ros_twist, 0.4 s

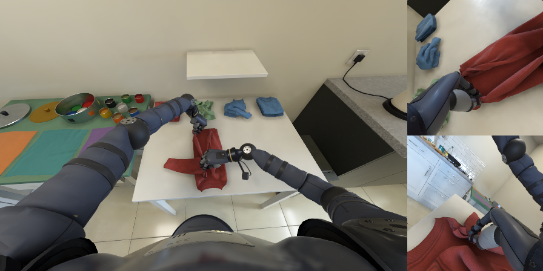R 396 -27 39, 2 50 -87, 3 87 50, 0, tips 15 37 125, 22 47 125, 8 50 126, -13 47 122, -28 49 109. L 626 2 32, -6 34 -94, -16 93 34, 0, tips 14 -38 126, 21 -51 126, 3 -52 125, -12 -47 122, -28 -49 109. Base. Camera 124 -6 661, 60 -4 -80, -7 -100 0

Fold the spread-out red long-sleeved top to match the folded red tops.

right_twist: {linear: {x: 0.000, y: -0.002, z: -0.001}, angular: {x: 0.02, y: 0.00, z: 0.00}}
right_gripper: {position: 0.000}
right_thumb: {thumb_x: 0.000, thumb_y: 0.000, thumb_z: 0.000}
right_index: {index_x: 0.000, index_y: 0.000, index_z: 0.000}
right_middle: {middle_x: 0.000, middle_y: 0.000, middle_z: 0.000}
right_ring: {ring_x: 0.000, ring_y: 0.000, ring_z: 0.000}
right_little: {little_x: 0.000, little_y: 0.000, little_z: 0.000}
left_twist: {linear: {x: 0.000, y: -0.001, z: -0.001}, angular: {x: 0.00, y: 0.01, z: 0.01}}
left_gripper: {position: 0.000}
left_thumb: {thumb_x: 0.000, thumb_y: 0.000, thumb_z: 0.000}
left_index: {index_x: 0.000, index_y: 0.000, index_z: 0.000}
left_middle: {middle_x: 0.000, middle_y: 0.000, middle_z: 0.000}
left_ring: {ring_x: 0.000, ring_y: 0.000, ring_z: 0.000}
left_little: {little_x: 0.000, little_y: 0.000, little_z: 0.000}
cmd_vel: {linear: {x: 0.000, y: 0.000}, angular: {z: 0.000}}
